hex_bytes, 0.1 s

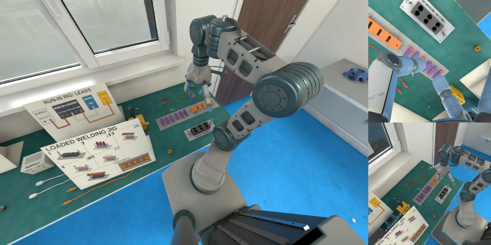R 62 426 446, 0 100 0, -92 0 -39, 22, tips 0 -20 157, 124 0 138, 0 20 157, -124 0 138. Base. Head -23 57. Camera 767, 0 84 54, 100 0 0

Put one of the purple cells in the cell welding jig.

800800800800800800DCF800800800800800800800800800800800800800800800800800
